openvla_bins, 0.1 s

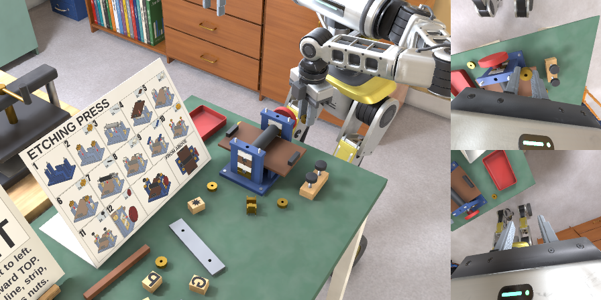R -31 -384 1327, 0 74 68, -65 -51 56, 48. L 203 -82 1240, 0 73 68, 48 60 -64, 23. Base. Camera 1761, 0 -73 -68

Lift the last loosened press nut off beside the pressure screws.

128 128 128 128 128 128 112 134 136 131 128 160 158 0 128 128 128
